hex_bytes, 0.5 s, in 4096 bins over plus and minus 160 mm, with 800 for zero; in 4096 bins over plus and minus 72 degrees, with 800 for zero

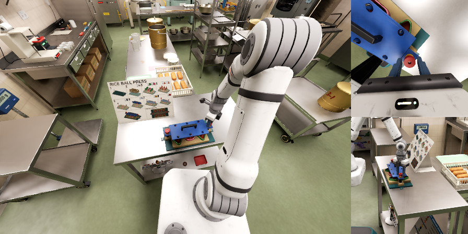R 222 630 453, 0 100 0, 59 0 81, 41. Camera 735, 0 78 62, 100 0 0

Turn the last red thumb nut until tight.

8008018047FB7FF174A0F
